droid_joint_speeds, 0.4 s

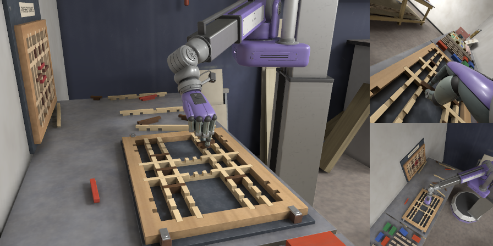R joints -64 79 207 34 -60 -64, 280 699 864, -1 -1 -100, -44 90 -1, 0, tips 15 39 122, 16 61 122, 7 32 71, -8 29 64, -17 31 57. Torso joints 700. Base. Camera 293 1492 1202, 5 -94 -34, -100 -5 0

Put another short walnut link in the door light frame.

[-0.19, -0.03, 0.022, -0.14, 0.28, 0.43, 1.00, 0.000, 0.000, 0.000, 0.000, 0.000, 0.000, 0.000, 0.000, 0.000, 0.000, 0.000, 0.000, 0.000, 0.000, 0.000, 0.000, 0.000, 0.000, 0.000]
